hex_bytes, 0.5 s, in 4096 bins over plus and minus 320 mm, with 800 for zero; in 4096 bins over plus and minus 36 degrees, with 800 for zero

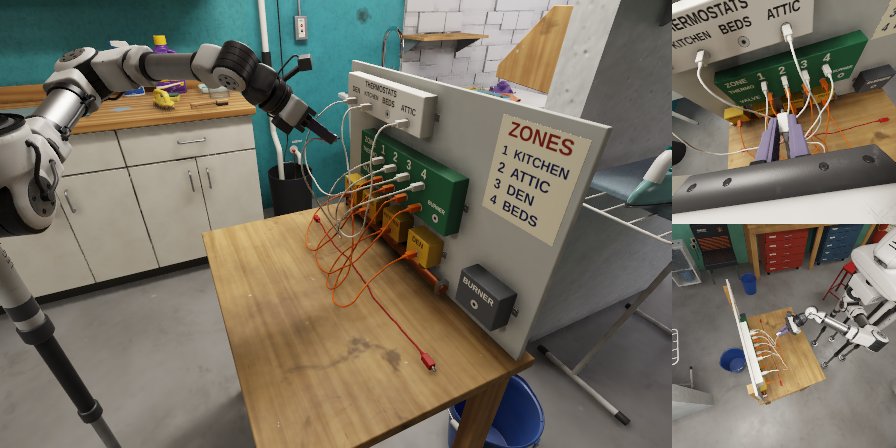R -19 238 748, 70 65 29, 38 0 -92, 13. Base. Camera 585, 0 52 85, 100 0 0

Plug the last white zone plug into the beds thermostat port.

9DF71594D8677FC7ADFFF800800800
